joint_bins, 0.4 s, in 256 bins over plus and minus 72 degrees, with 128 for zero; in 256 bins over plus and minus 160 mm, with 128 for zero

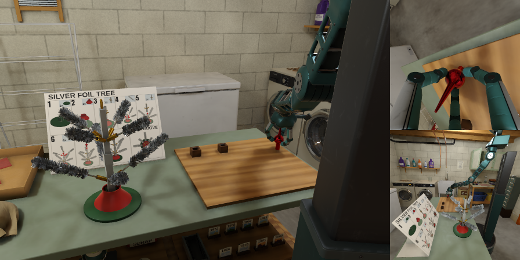R joints -4 26 45 -55 -27 -102, 633 -4 65, 34 0 -94, -82 49 -30, 36, tips 0 -26 153, 23 13 153, -23 13 152. Torso joints 835. Base. Camera -461 260 526, 93 8 -37, 8 -100 1

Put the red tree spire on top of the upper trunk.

128 123 147 148 118 106 36 128 128 128 128 128 128 128 128 128 128 128 128 128
